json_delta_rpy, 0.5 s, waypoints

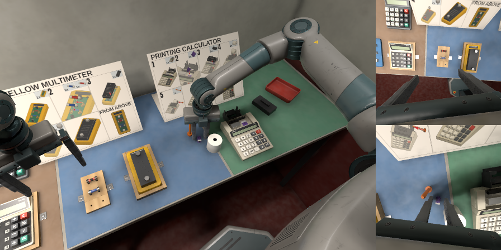R 561 -94 28, 0 0 -100, -50 -86 0, 36. L 573 388 254, 0 0 -100, 0 -100 0, 128. Base. Camera 181 261 792, 48 -37 -80, -60 -80 1

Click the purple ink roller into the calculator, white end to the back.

{"right": {"position": {"x": 0.1, "y": 0.3, "z": -12.4}, "rotation": {"roll": 0.1, "pitch": -0.4, "yaw": 0.0}, "grip": 0.20}, "left": {"position": {"x": -0.2, "y": 0.1, "z": 0.2}, "rotation": {"roll": 0.1, "pitch": -0.1, "yaw": 0.0}}, "base": {"forward": 0.1, "left": 0.1, "turn_left": 0.0}}
